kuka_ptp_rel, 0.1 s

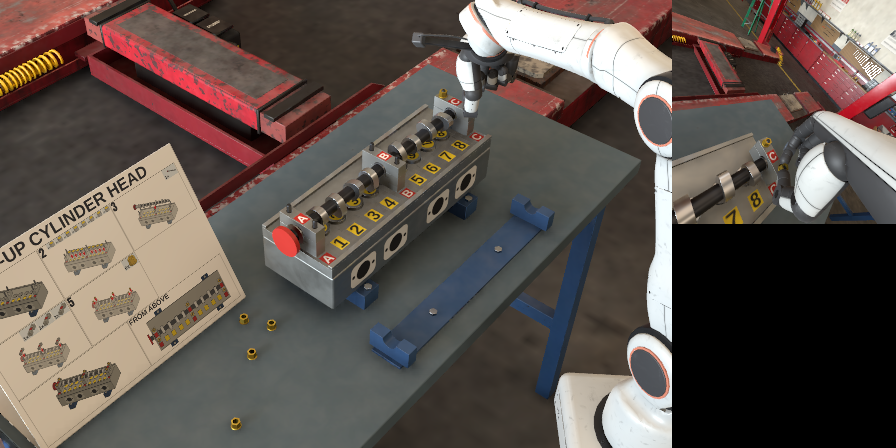R joints 60 13 96 -45 52 40, 327 -583 187, 0 0 -100, -12 -99 0, 1, tips 22 49 155, 27 78 157, 9 63 99, -14 59 88, -30 58 79. Torso joints 416. Base. Camera 478 805 1178, 5 -73 -68, -100 -7 0

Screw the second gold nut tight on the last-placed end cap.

GRIP(0.1)
SET_thumb({thumb_x -0.7, thumb_y -4.5, thumb_z 1.1})
SET_index({index_x -1.5, index_y 4.0, index_z 1.5})
